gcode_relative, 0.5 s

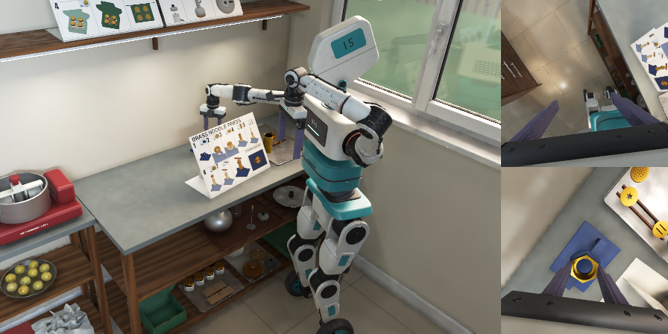R 400 -634 96, 0 1 -100, -81 59 0, 59. L 333 167 452, 0 0 -100, 0 -100 0, 128. Base. Camera 956 1436 1222, -30 -80 -52, -94 33 5

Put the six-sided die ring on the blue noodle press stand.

T1 G91 G1 X0.2 Y0.3 Z-4.2 A-0.3 B-0.2 C0.0 S49.4
